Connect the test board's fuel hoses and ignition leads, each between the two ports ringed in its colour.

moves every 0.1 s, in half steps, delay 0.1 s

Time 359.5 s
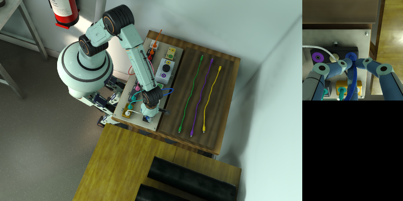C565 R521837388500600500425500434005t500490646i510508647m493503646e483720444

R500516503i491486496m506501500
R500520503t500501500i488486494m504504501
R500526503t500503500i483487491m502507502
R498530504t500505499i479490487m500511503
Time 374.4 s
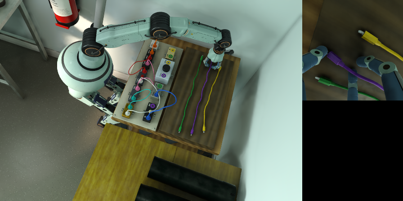C565 R615842474500600501465501406044t500442647i514508647m486508647e530759473

Rt500505499m503498500
Rm503498500
Rt500501500m503498500
Rt500499501i499500500m503498500
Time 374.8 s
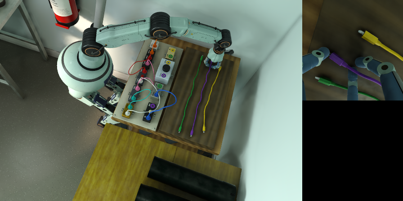C565 R615842474500600501465501406037t500446646i512507647m490506647e530759473

Rt500500501i499499500m503498500
Rt500500501i498499500m503497500
Rt500499501
hold
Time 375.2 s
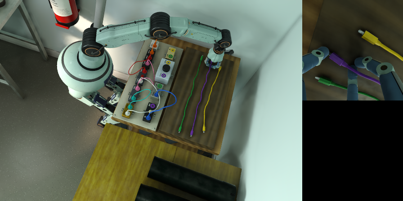C565 R615842474500600501465501406035t500444647i511506647m493504647e530759473

hold
Rt500501499m497502500
R498500497521500492500t500503499i498499499m503499499
R496498491561500478500t500507499i493496496m507496496
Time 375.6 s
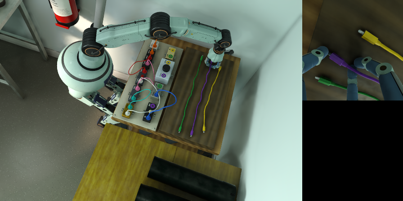C565 R615842475501600503465503406034t500444647i510506646m494503646e530759473

R493496483588500468500t500507500i492495496m509495496
R495494479594500463500t500507500i491495496m509495495
R498494484584502466500t500507500i490495496m511496495
R501498487569502472500i501503502m495505502
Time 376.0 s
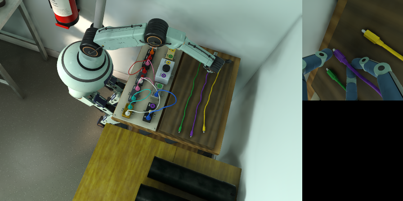C565 R614841473521578559472562427024t500452647i508502645m496499645e525753457

R500498490547502480500t500505500
R501498494523500491500t500505500m496506501
R500500497508500497500t500505500i500501500
R500500500t500505500
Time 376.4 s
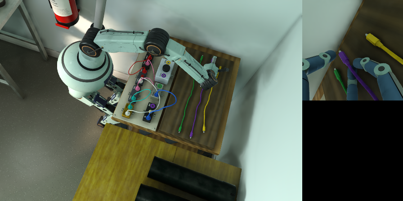C565 R614840473529556578480583448024t500459647i508505647m492504647e526759448

Rt500505500
Rt500505500
Rt500505500
Rt500505500
